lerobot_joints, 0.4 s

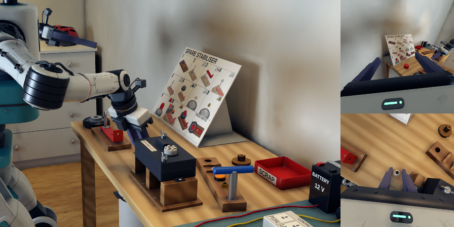R joints 62 73 -79 127 -118 59 29, 432 -246 35, 38 22 -90, 50 -87 0, 34. L joints -40 34 71 122 -55 71 -38, 335 410 270, 80 -57 -17, -53 -81 24, 128. Torso joints 319. Base. Camera 122 -1586 560, 26 92 -28, 96 -27 2
{"right_j1.pos": 62.0, "right_j2.pos": 73.2, "right_j3.pos": -79.4, "right_j4.pos": 127.3, "right_j5.pos": -118.5, "right_j6.pos": 58.9, "right_j7.pos": 29.1, "right_grip.pos": 26, "left_j1.pos": -39.5, "left_j2.pos": 34.2, "left_j3.pos": 71.2, "left_j4.pos": 122.1, "left_j5.pos": -54.7, "left_j6.pos": 71.1, "left_j7.pos": -38.2, "left_grip.pos": 100, "t1.pos": 319.0, "forward.pos": 0.0, "left.pos": 0.0, "turn_left.pos": 0.0}

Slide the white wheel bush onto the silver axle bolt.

{"right_j1.pos": 62.0, "right_j2.pos": 73.1, "right_j3.pos": -79.4, "right_j4.pos": 127.3, "right_j5.pos": -118.5, "right_j6.pos": 59.0, "right_j7.pos": 29.1, "right_grip.pos": 0, "left_j1.pos": -39.5, "left_j2.pos": 34.2, "left_j3.pos": 71.2, "left_j4.pos": 122.0, "left_j5.pos": -54.8, "left_j6.pos": 71.1, "left_j7.pos": -38.2, "left_grip.pos": 100, "t1.pos": 319.0, "forward.pos": 0.1, "left.pos": 0.1, "turn_left.pos": 0.0}
